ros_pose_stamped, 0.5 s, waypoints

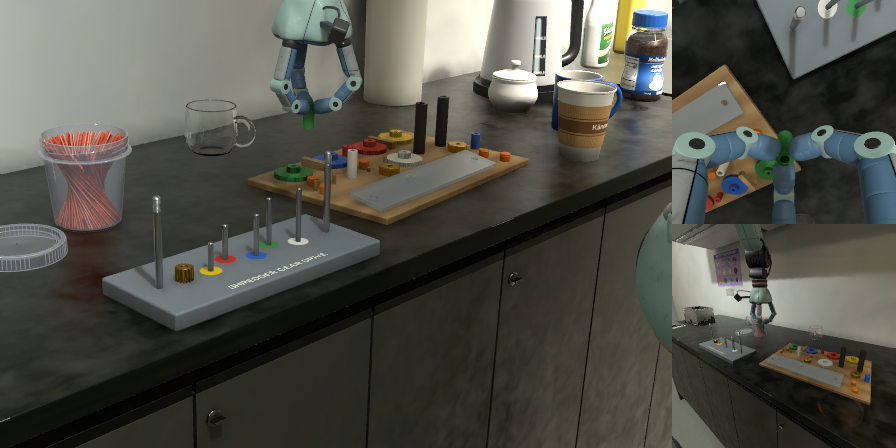R 434 233 139, 1 0 -100, 78 62 1, 9, tips 0 -12 132, 11 6 132, -11 6 131. Base. Camera -505 1048 447, 69 -64 -34, -67 -74 3
pose: {position: {x: 0.4341, y: 0.2327, z: 0.1389}, orientation: {x: 0.433, y: 0.901, z: 0.002, w: 0.004}}
gripper: {position: 0.0089}
thumb: {thumb_x: 0.0000, thumb_y: -0.0118, thumb_z: 0.1320}
index: {index_x: 0.0112, index_y: 0.0062, index_z: 0.1316}
middle: {middle_x: -0.0111, middle_y: 0.0064, middle_z: 0.1315}
base: {forward: 0.0000, left: 0.0000, turn_left: 0.000}

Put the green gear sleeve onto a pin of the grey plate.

pose: {position: {x: 0.3530, y: 0.3642, z: 0.1866}, orientation: {x: 0.612, y: 0.791, z: 0.004, w: -0.002}}
gripper: {position: 0.0000}
thumb: {thumb_x: 0.0000, thumb_y: -0.0081, thumb_z: 0.1295}
index: {index_x: 0.0050, index_y: 0.0027, index_z: 0.1275}
middle: {middle_x: -0.0049, middle_y: 0.0028, middle_z: 0.1275}
base: {forward: -0.0002, left: -0.0002, turn_left: 0.000}
